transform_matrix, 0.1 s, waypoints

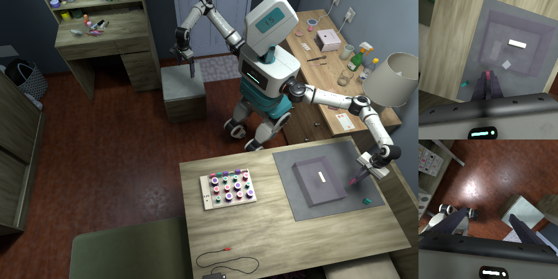R 381 -355 252, 0 0 -100, 0 -100 0, 128. L 121 753 167, 18 0 -98, -4 -100 -1, 11. Base. Camera 985 658 1375, -31 -40 -86, -78 62 -1
right matrix: 1.000 -0.001 0.001 0.381 -0.001 -1.000 -0.001 -0.355 0.001 0.001 -1.000 0.252; gripper: 0.128
left matrix: 0.982 -0.037 0.183 0.121 -0.037 -0.999 0.000 0.753 0.183 -0.006 -0.983 0.167; gripper: 0.011
base: 0.000 0.000 0.000

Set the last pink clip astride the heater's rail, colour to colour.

right matrix: 1.000 -0.001 0.001 0.382 -0.001 -1.000 0.000 -0.354 0.001 0.000 -1.000 0.251
left matrix: 0.981 -0.026 0.191 0.174 -0.025 -1.000 -0.010 0.694 0.191 0.005 -0.982 0.172; gripper: 0.000
